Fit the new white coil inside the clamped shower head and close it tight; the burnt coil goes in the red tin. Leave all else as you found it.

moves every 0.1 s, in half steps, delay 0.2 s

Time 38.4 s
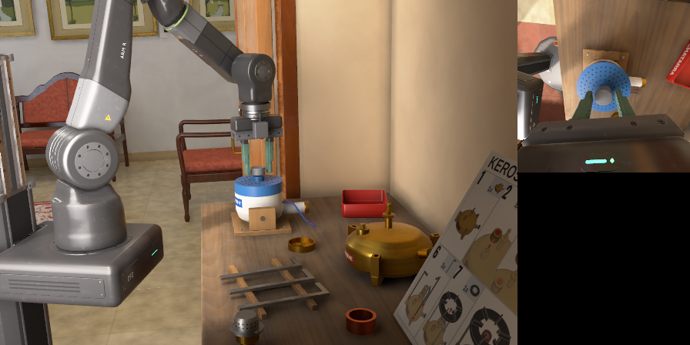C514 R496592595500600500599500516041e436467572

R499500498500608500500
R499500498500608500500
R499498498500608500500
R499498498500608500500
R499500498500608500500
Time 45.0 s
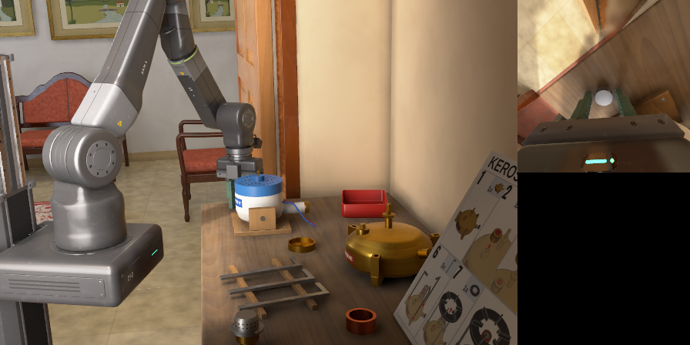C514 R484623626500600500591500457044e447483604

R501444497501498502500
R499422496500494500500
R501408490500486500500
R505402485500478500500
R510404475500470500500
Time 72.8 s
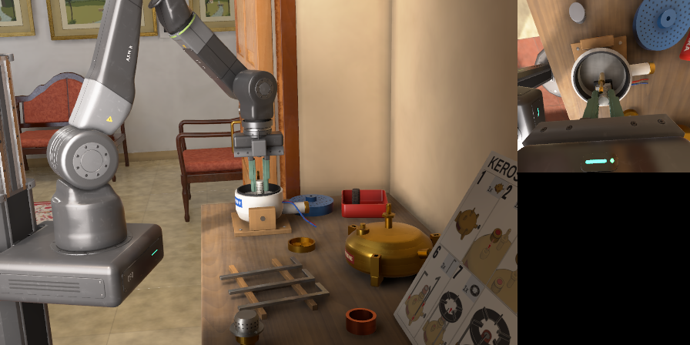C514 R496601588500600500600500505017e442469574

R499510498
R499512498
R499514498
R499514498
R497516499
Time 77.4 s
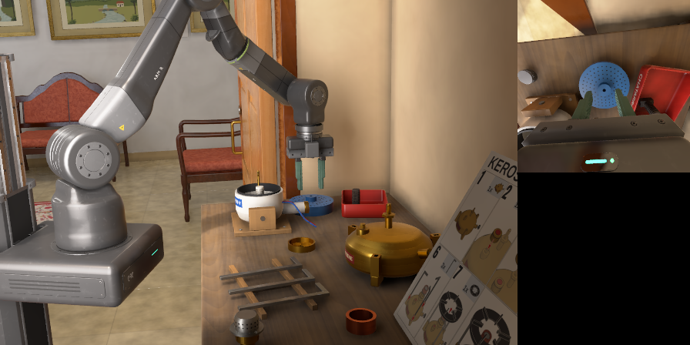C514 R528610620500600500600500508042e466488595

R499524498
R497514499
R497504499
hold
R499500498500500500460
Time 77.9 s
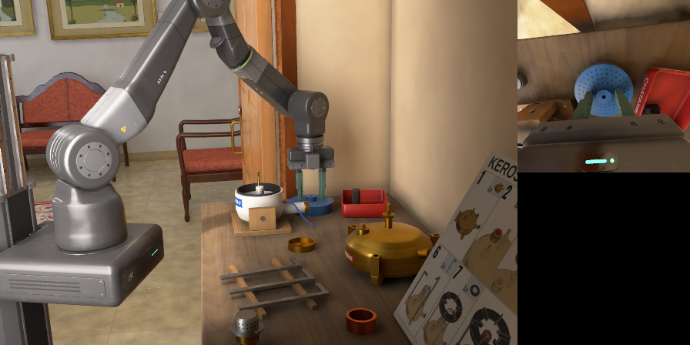C514 R528618620500600500600500508042e468492597

R499500498500500500460
R499498498500500500460
R497498499500500500464
R497498499
hold
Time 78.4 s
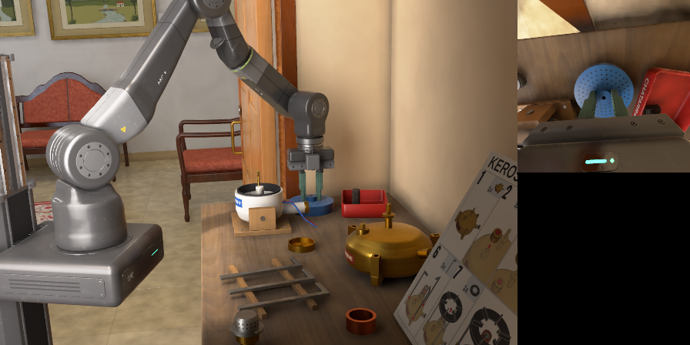C514 R528618620500600500600500508027e469492597

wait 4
R499484498
R499466498
R499438498
R496414498
R491400494
R486396490
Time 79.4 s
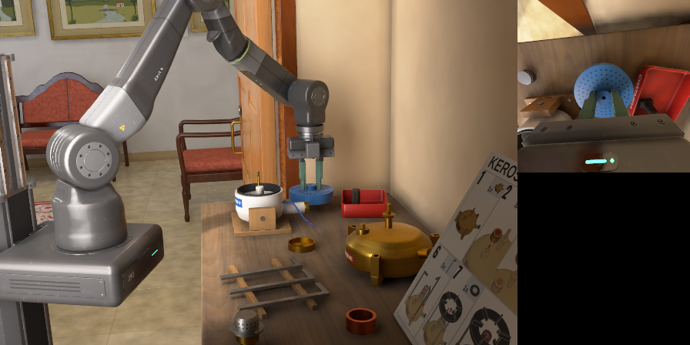C514 R528608621500600500600500508027e466488595

R475400480
R460410469
R442430455
R428454442500500500500
R419478436
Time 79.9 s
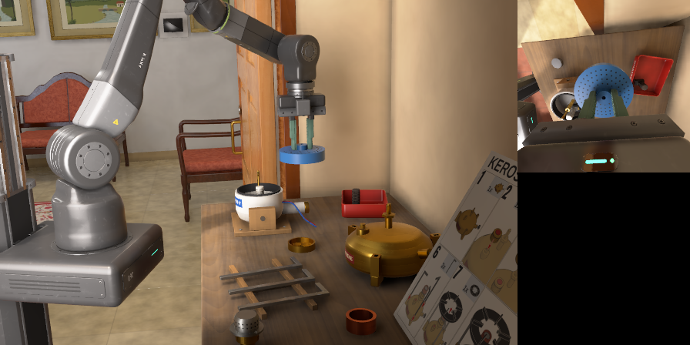C514 R521582615500600500600500508027e451475584

R417496435
R423512438
R433524446
R455534465
R479540483
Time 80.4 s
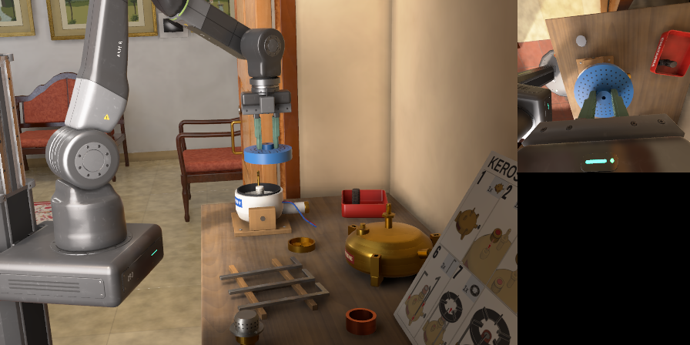C514 R500580598500600500600500508027e433466570

R493534493
R498522497
hold
hold
hold
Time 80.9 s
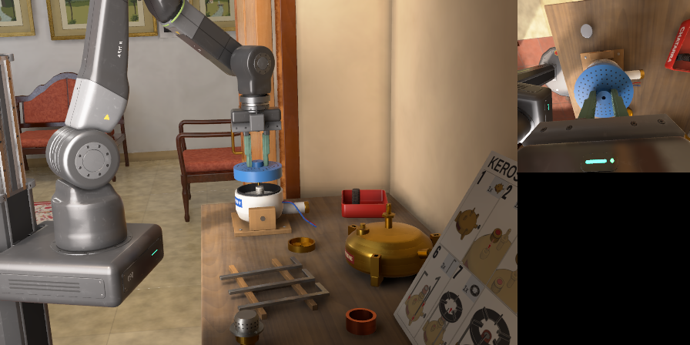C514 R496588595500600500600500508027e433466570

R500500500
hold
R500502500
R499506498
R499510498
R499510498
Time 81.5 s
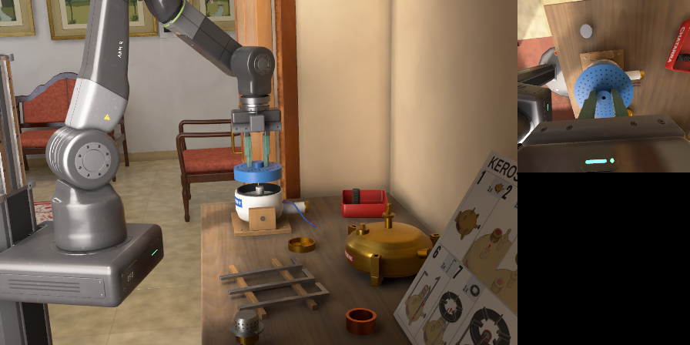C514 R496589595500600500600500508027e434466571

R499510498
R497508499
R500508500
R500508500
R499510498
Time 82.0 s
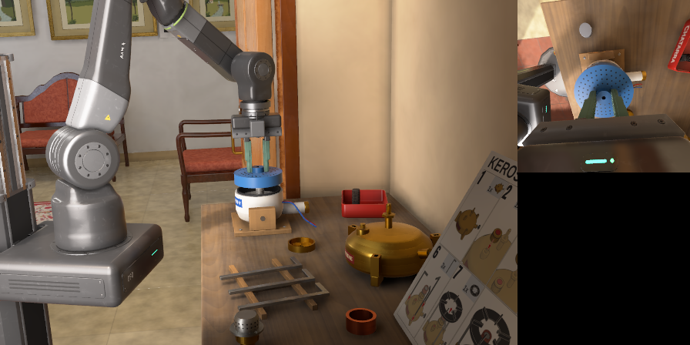C514 R496592595500600500600500508027e436466572

R499510498
R499510498
R499508498
R499508498
R499510498
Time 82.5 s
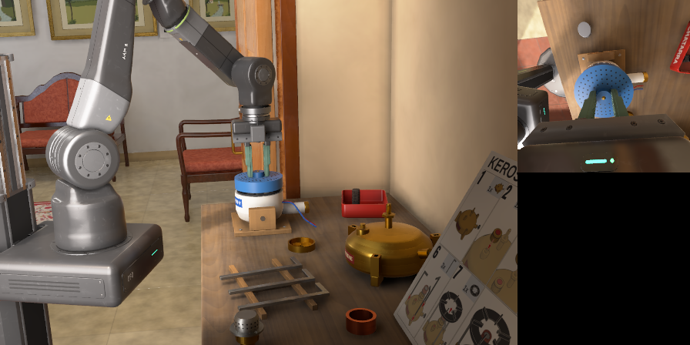C514 R496594595500600500600500508027e438467573

R499508498
hold
hold
R499500498500500500515
hold
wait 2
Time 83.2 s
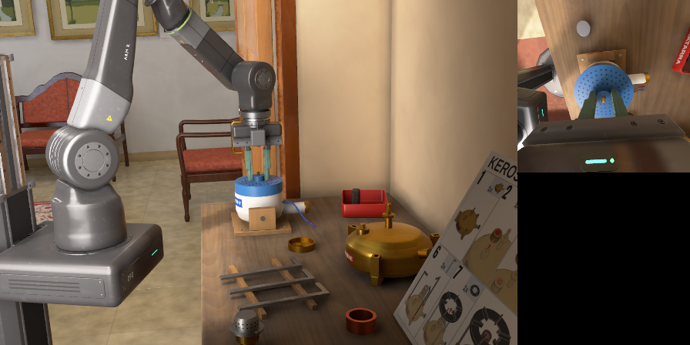C514 R496597595500600500600500508027e439468574

R499500498
hold
R499492498
R499480498
R497464502500500500504
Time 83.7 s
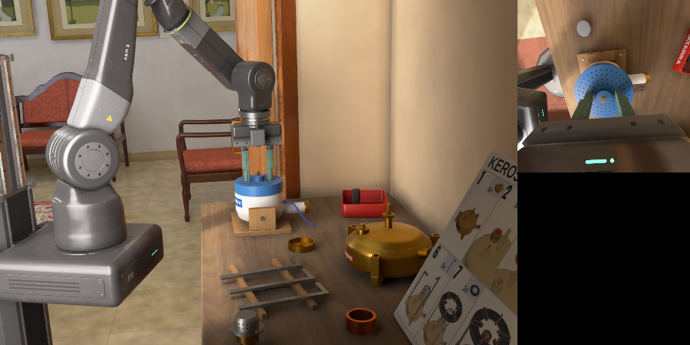C514 R496597595500600500600500508042e439468574

R495454511500502500500
R488456532500508500500
R474468563500516500500
R466484582500524500500
R465500592500534500500
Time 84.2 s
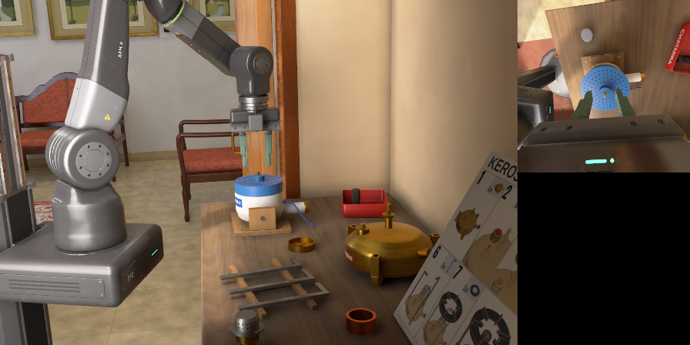C514 R494587599500600500600500505045e433466571

R468528586501540502500
R472558571503540501500
R481580551502536499500
R486590530500530500500
R493584514501522502500
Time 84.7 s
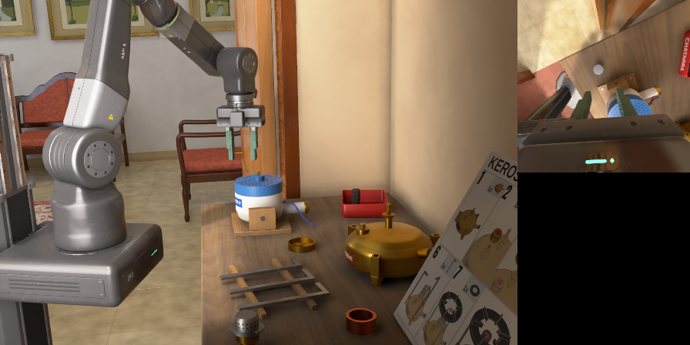C514 R486590620500600500597500477046e433468582

R498568504503512501500
R499548498502506499500
R498530497
R499514498
R499504498
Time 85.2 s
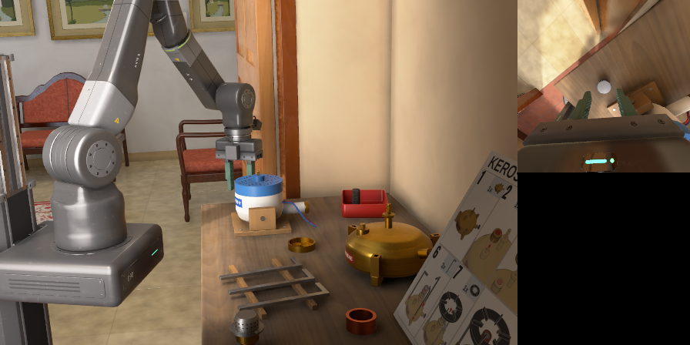C514 R484612626500600500590500457046e442477597

hold
hold
R499510498
R501524497
R502534499
R499538498
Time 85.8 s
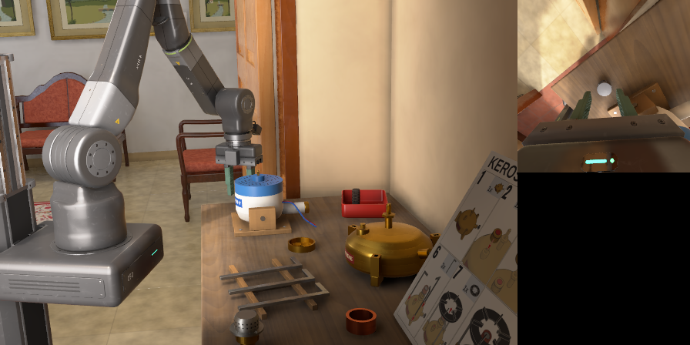C514 R484615626500600500590500457046e443478599

R499530498
R499518498
hold
hold
R499500498500500500460
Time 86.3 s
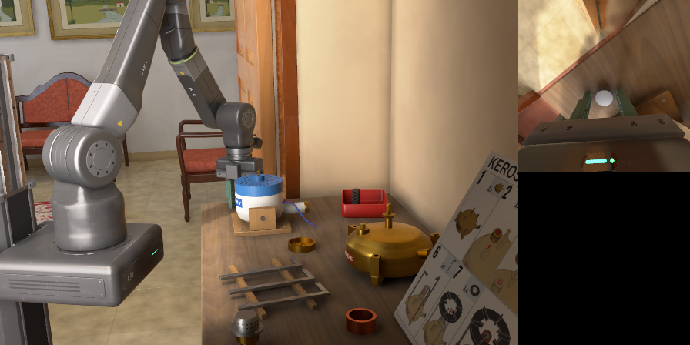C514 R484624626500600500590500457046e447483604

R499500498500500500460
R501498497500500500460
hold
R499500498500500500460
hold
hold
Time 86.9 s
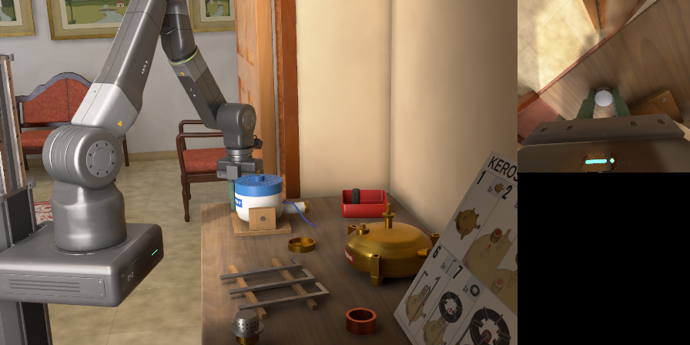C514 R484624626500600500590500457031e447483604

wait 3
R499484498
R499466498
R501438497500496500500
R499414496500490500500
R501398490500482500500
R505394482500474500500
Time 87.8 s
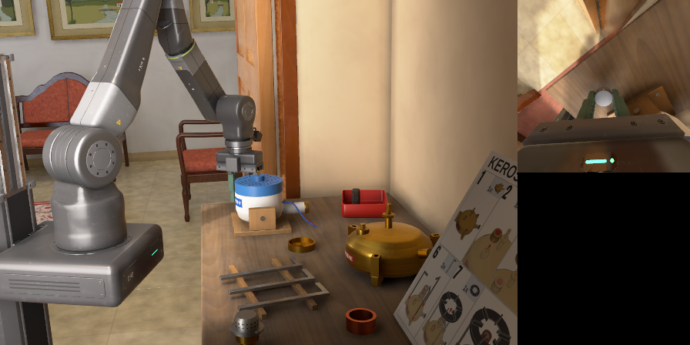C514 R484616626500600500591500458030e444479599

R512398471500468500500
R515408457500464500500
R523432437500464500500
R530458418500466500500
R533484409498472501500
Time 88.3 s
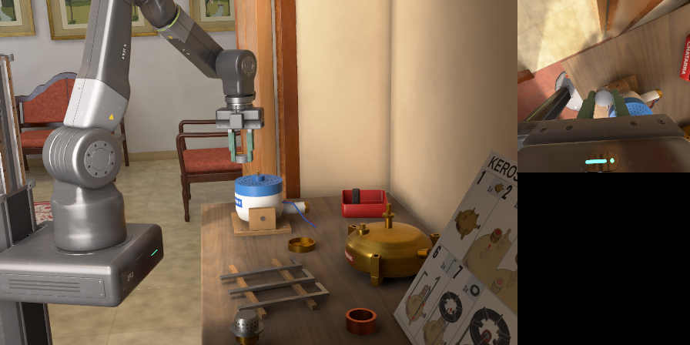C514 R486589620500600500598500483030e431467579

R533502411497478499500
R524518431499486498500
R515528454500494500500
R506528477
R503520493499498498500
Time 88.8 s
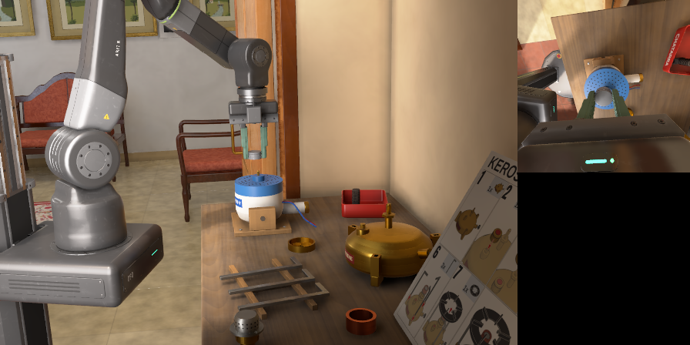C514 R494584599500600500600500506030e431465570

R499510498
hold
hold
hold
hold
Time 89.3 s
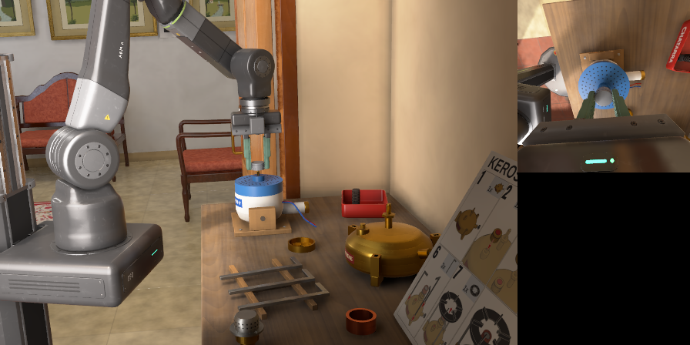C514 R496590595500600500600500508030e434466571

hold
R501502497
R501506497
R499508498
R499508498
R499508498
R499508498
hold
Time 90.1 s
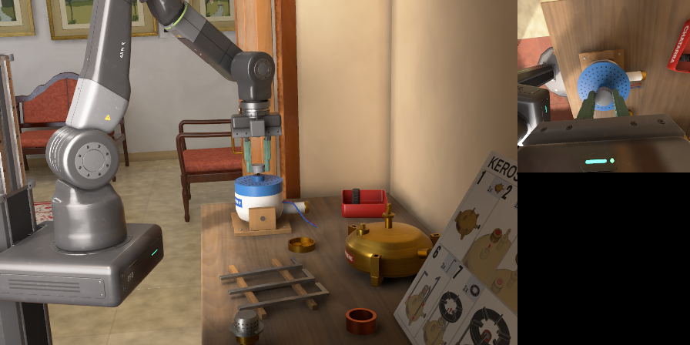C514 R496591595500600500600500508030e436466572

hold
R499502498500514500500
R499502498500530500500
R499502498500550500500
R499502498500568500500
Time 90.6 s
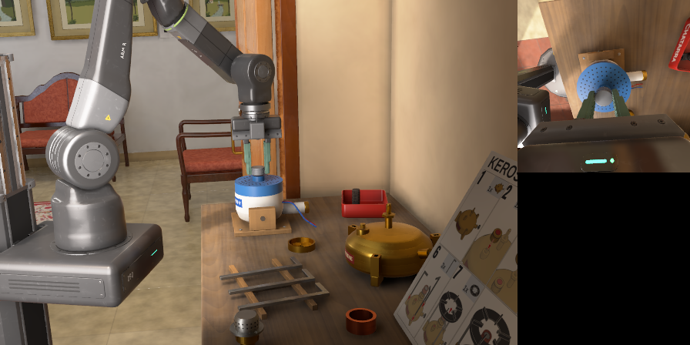C514 R496593595500600500600500504030e436467572

R499502498500590500500
R499502498500608500500
R499502498500616500500
R499502498500618500500
R499502498500618500500
